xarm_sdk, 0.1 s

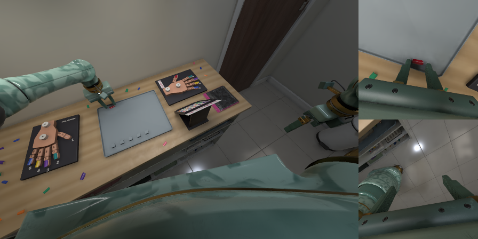R 237 -523 132, 0 0 -100, 0 -100 0, 110. L 590 271 32, 0 0 -100, -37 93 0, 34. Base. Camera 134 -14 548, 48 -10 -87, -21 -98 0
right.set_servo_cartesian([236.6, -522.8, 132.1, -180.0, 0.1, 0.0])
right.set_gripper_position(850)
left.set_servo_cartesian([589.6, 271.3, 31.8, 179.7, -0.2, -158.3])
left.set_gripper_position(263)
base.move(0.0, 0.0, 0.0)

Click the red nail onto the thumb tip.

right.set_servo_cartesian([236.6, -522.8, 132.0, -179.9, 0.0, 0.0])
left.set_servo_cartesian([590.0, 271.2, 23.4, 179.8, -0.1, -158.3])
base.move(-0.1, 0.1, 0.0)
